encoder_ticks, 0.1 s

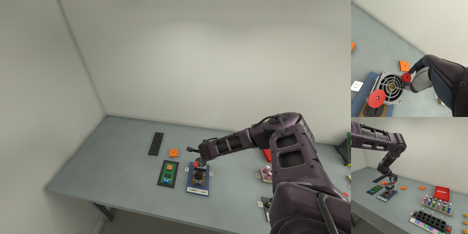R joints 75 56 -124 96 31 -62 127, 457 -357 110, -1 1 -100, 61 -79 -1, 10, tips 13 24 105, 12 56 106, 5 37 56, -8 34 51, -18 33 46. Torso joints 880. Base. Camera 127 -39 759, 69 -30 -66, -41 -91 0
2906,2689,638,3143,2404,1340,3493,10,13,24,105,12,56,106,5,37,56,-8,34,51,-18,33,46,880,0,0,2048

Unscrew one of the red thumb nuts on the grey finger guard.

2893,2772,642,3159,2249,1555,3280,0,13,30,103,14,47,104,5,37,56,-9,35,50,-18,34,45,878,0,0,2048
